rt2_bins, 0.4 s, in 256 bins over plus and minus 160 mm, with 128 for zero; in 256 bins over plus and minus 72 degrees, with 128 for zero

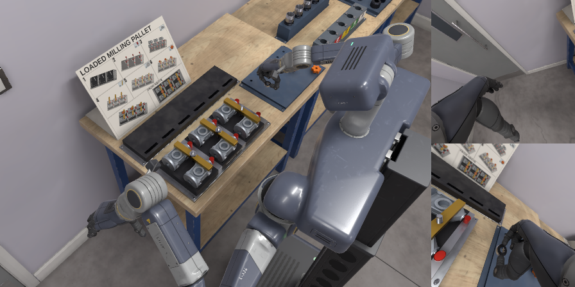R 422 -387 98, 0 -1 -100, 98 -22 0, 15, tips 16 21 107, 18 57 108, 6 44 66, -10 42 59, -21 41 54. L 403 438 272, -13 7 -99, -93 -35 10, 96, tips 15 12 123, 21 -106 124, 4 -106 125, -13 -107 122, -28 -104 102. Base. Camera -4 662 1215, 31 -50 -81, -83 -56 3

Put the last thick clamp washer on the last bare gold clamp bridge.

0 140 203 135 129 128 153 222 128 128 128 128 128 128 128 128 128 128 128 129 128 128 128 128 128 128 128 128 128 0 128 128 128 128 128 128 128 128 128 128 128 128 128 128 128 128 128 128
